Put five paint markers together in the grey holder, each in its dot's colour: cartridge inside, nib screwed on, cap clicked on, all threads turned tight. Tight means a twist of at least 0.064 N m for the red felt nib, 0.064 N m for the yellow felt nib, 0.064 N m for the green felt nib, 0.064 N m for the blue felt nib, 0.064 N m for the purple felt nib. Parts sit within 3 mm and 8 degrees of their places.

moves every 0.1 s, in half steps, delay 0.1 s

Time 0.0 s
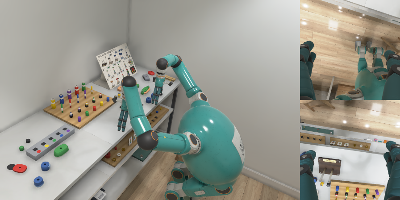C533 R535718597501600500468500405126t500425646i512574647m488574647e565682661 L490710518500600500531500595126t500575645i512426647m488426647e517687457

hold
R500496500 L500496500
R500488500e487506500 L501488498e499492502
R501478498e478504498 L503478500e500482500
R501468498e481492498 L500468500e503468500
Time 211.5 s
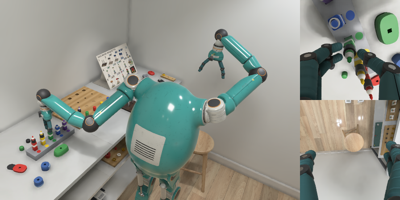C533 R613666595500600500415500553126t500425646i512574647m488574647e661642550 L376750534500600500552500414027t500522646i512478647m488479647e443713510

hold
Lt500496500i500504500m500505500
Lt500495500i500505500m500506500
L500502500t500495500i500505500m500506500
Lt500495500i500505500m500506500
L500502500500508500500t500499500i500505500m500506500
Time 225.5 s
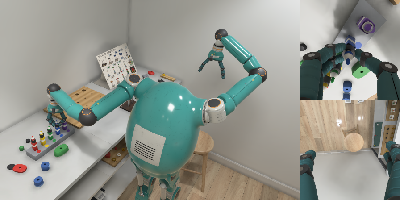C533 R613666595500600500415500553126t500425646i512574647m488574647e661642550 L384750547497600496600503503014t500516645i512485646m488484646e442698503

L500500500t500501500i500499500m500499500
L500500500500494500500t500502500i500498500m500498500
L498498499503474500500t500503500i500497500m500497500e502520507
L497498500504454498500t500503500i500497500m500497500
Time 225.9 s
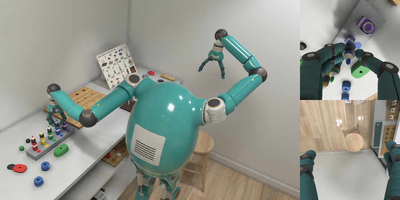C533 R613666595500600499415500553126t500425646i512574647m488574647e661642550 L384750547498600497599503511019t500518645i512483647m488482646e443701503

L498496499505444497500i500497500m500497500
L500494500505438497500t500502500i500497500m500499500e501516506
L500494500503418500500t500502500m500499500
L499496502500398500500
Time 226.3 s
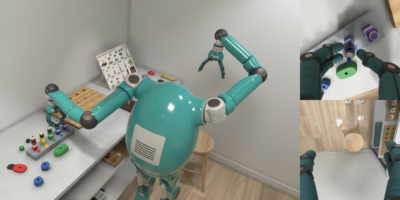C533 R613666595500600500415500553126t500425646i512574647m488574647e661642550 L384749547500600500581500559024t500521645i512479647m488480646e443705505

L497496500498388499500
L498500503498384499500t500501500
L499500502498382499500e500528516
L497500500500382500500m500499500
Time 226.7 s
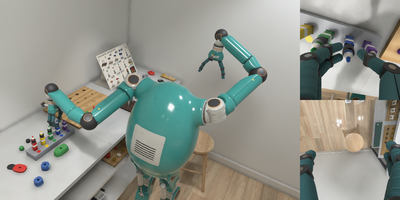C533 R613666595500600500415500553126t500425646i512574647m488574647e661642550 L383748548500600500507500600026t500522645i512479647m488479646e442709507

L497500500500382500500e502530517
L498500499498384499500
L498500499498386499500
L498500499497386500500
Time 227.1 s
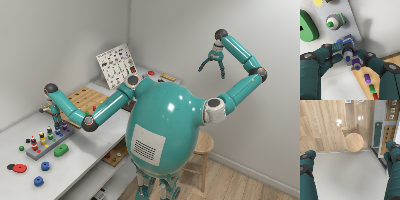C533 R613666595500600500415500553126t500425646i512574647m488574647e661642550 L383748547500600501427500569027t500523645i512479647m488478646e443714511

L498500499498388499500e499506504
L500500497498388499500
L500500497498388499500e501498498
L501500498498388499500e501494496
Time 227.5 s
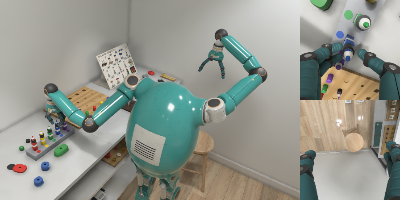C533 R613666595500600500415500553126t500425646i512574647m488574647e661642550 L382748547500600500400500490027t500523645i512479647m488478646e443715512

L501500498498388499500e501500498
L501502498500388500500e502506501
L501502498500388500500e502504501
L501502498498388499500e501494496
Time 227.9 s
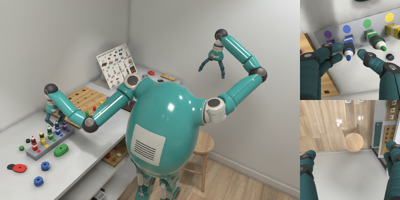C533 R613666595500600500415500553126t500425646i512574647m488574647e661642550 L383748547500600500442500419027t500523645i512479647m488478646e443716511

L503504500498388499500
L503504500500388500500e503508502
L502504501500406500500
L500502500500450500500
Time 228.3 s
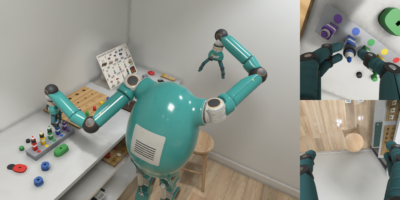C533 R613666595500600500415500553126t500425646i512574647m488574647e661642550 L383749547500600500518500402027t500523645i512479647m488478646e444717512

L500500500500486500500
hold
hold
Lt500496500i500505500m500504500e499488492
